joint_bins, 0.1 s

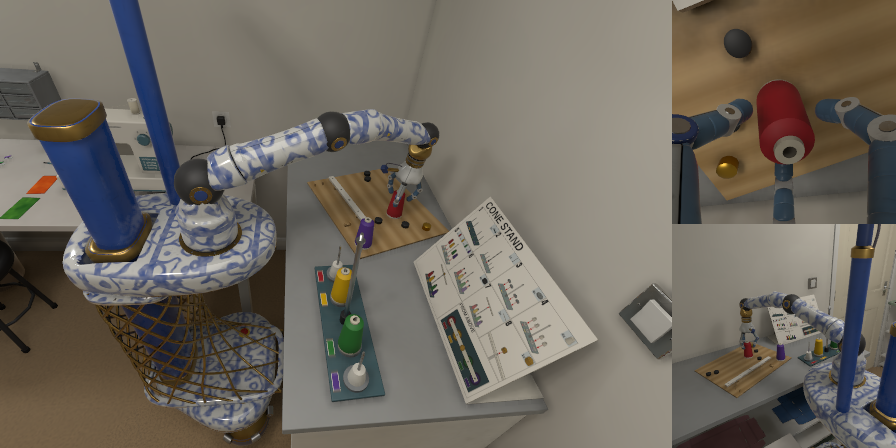R joints -13 66 16 41 -7 76 -39, 648 228 938, -8 11 -99, 49 87 5, 60, tips 0 -38 147, 33 19 146, -33 19 146. Torso joints 577. Base. Camera 274 -671 1603, 13 74 -66, 99 -10 9

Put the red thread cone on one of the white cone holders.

128 128 128 128 128 128 128 76 128 133 128 124 126 128 132 126 128 128 128 128 128
